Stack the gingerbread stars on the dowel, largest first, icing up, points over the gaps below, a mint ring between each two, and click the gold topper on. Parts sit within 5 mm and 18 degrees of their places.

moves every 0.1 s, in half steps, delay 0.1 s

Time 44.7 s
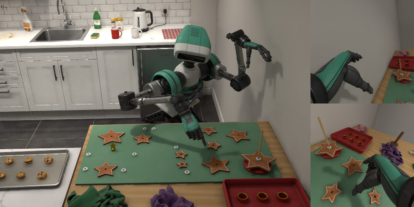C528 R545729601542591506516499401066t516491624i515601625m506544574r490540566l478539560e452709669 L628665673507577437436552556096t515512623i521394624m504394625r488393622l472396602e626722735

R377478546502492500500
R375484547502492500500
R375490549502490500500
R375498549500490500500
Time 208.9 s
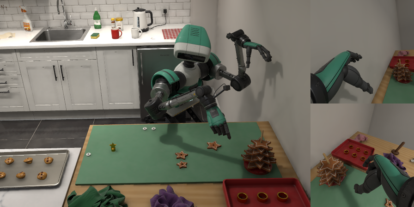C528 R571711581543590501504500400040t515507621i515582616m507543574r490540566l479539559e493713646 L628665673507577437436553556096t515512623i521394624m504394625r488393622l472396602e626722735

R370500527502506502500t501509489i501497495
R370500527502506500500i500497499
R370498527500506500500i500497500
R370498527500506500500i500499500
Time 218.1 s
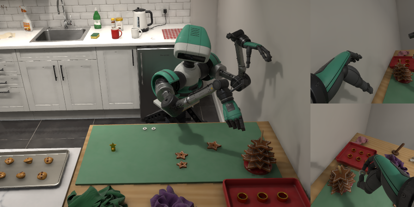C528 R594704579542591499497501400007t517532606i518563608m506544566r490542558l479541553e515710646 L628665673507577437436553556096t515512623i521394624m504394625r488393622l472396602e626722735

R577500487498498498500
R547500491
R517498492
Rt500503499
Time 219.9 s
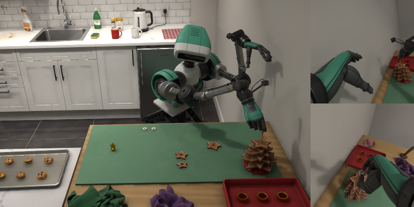C528 R614705578542591499498500400007t518532606i518563608m506544568r490542560l478540554e538701655 L628665673507577437436553556096t515512623i521394624m504394625r488393622l472396602e626722735

R500514500
R500516500
R498516502
R498512500
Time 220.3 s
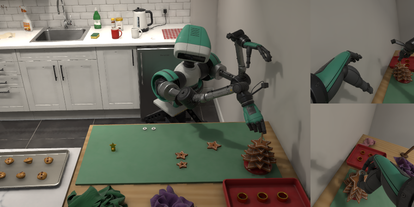C528 R615709578542591499498500400007t518532606i518563608m506544568r490542560l478540554e537704654 L628665673507577437436552556096t515512623i521394624m504394625r488393622l472396602e626722735

R500508500
hold
hold
hold
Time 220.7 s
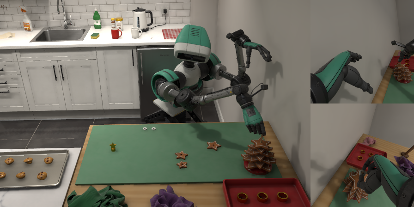C528 R614711578542591499498500400007t518532606i518563608m506544568r490542560l478540554e536706653 L628665673507577437436553556096t515512623i521394624m504394625r488393622l472396602e626722735

hold
R500508500
R500520500
R500538500
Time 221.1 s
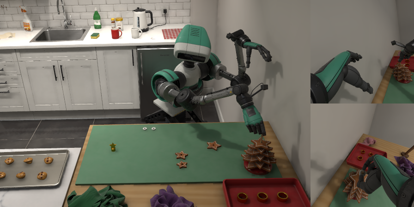C528 R615711578542591499498500400008t518531607i518564608m506544568r490542560l478540554e536706653 L628665673507577437436553556096t515512623i521394624m504394625r488393622l472396602e626722735

R500550500e476530487
R500552500
R498544500
R498532500
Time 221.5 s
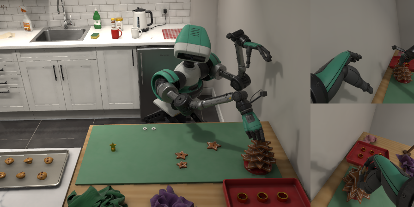C528 R615720578542591499498500400008t518531607i518564608m506544568r490542560l478540554e532712650 L628665673507577437436553556096t515512623i521394624m504394625r488393622l472396602e626722735

R500518500
R500508500
hold
hold
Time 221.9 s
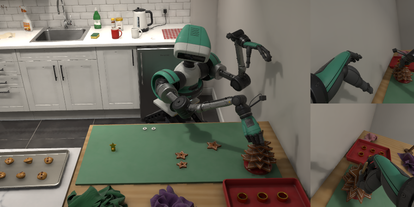C528 R614724578543590499498500400009t518531606i518565608m506544568r490542560l478540554e530715649 L628665673507577437436553556096t515512623i521394624m504394625r488393622l472396602e626722735

Rt499502499
Rt499501500i500498500
R500502500t500499500i500501500
Rt500499500i500502500
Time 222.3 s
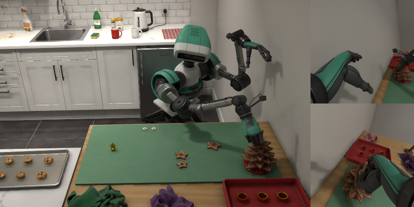C528 R614725578543591499498500400009t518531606i517565609m506544568r490542560l478540554e530715649 L628665673507577437436553556096t515512623i521394624m504394625r488393622l472396602e626722735

R500500500t500498500i500502500
R500496500t500497501i500503500
R496482500t499494501i499506500m500500501r500500501l500500501
R486468502t499493501i499506499m500499504r500500502l501499502
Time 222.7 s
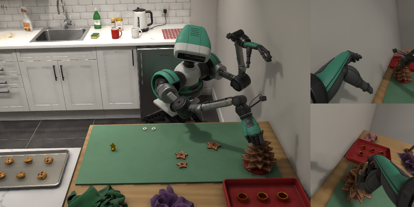C528 R614725578542591499498500400012t518528606i517567609m506544568r490542560l478540554e530715649 L628665673507577437436553556096t515512623i521394624m504394625r488393622l472396602e626722735

R460456505t499495500i499503499m500499505r500500503l501499504
R433456510500502500500m500500504l501499503
R419480530t498494500i499505500m500500503r499500502l500500502
R420514554502504500500t499493501i499506501r499500502l500500501
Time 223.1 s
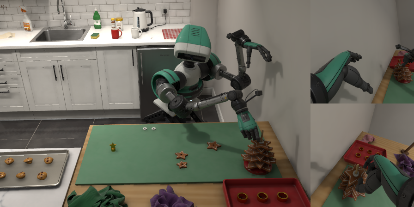C528 R607717579542591499497500400021t517522607i517572608m506543572r490542563l479539558e524714648 L628665673507577437436552556096t515512623i521394624m504394625r488393622l472396602e626722735

R424544573l500500501e386550491
R428560587502504500500i500502500r500499501e381544502
R428570595e383536512
R429570597502502502500r500499501e386524521
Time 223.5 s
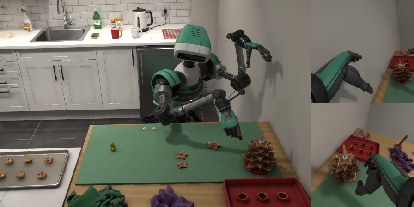C528 R590724593543590497494499400031t516515608i516578609m506543574r490541565l479539559e501723645 L628665673507577437436552556096t515512623i521394624m504394625r488393622l472396602e626722735

R430572595502502502500
R432572592502502500500
R435576586502502500500
R442576577502502502500
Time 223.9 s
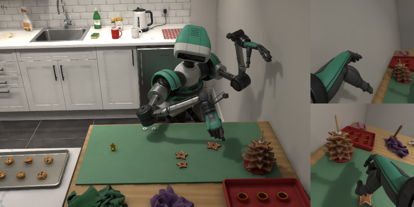C528 R576739612543590496492499400031t516515608i516578608m506543574r490540566l479539559e477726651 L628665673507577437436552556096t515512623i521394624m504394625r488393622l472396602e626722735

R460562555502502502500
R476542535
R490520515
R496506504
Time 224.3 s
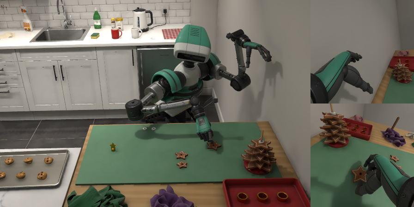C528 R566752624542590495490499400031t516515608i516578608m506543574r490540566l479539559e464722658 L628665673507577437436553556096t515512623i521394624m504394625r488393622l472396602e626722735

hold
R500500500
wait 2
R499508494
R496518486
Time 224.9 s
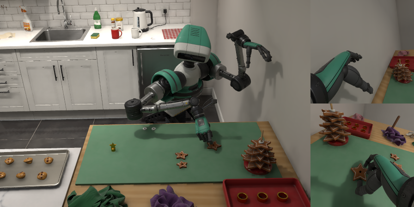C528 R566753625542591496490500400031t516515608i516578608m506543574r490540566l479539559e463722659 L628665673507577437436553556096t515512623i521394624m504394625r488393622l472396602e626722735

R496530482
R498534484
R499528490
R500518498
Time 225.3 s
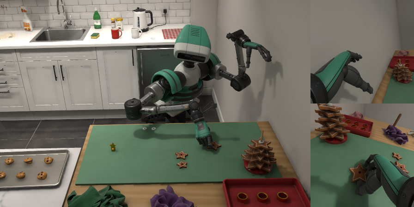C528 R565758621542591496490500400031t516515608i516578608m506543574r490540566l479539559e463722659 L628665673507577437436553556096t515512623i521394624m504394625r488393622l472396602e626722735

R500510502
hold
hold
R500506500
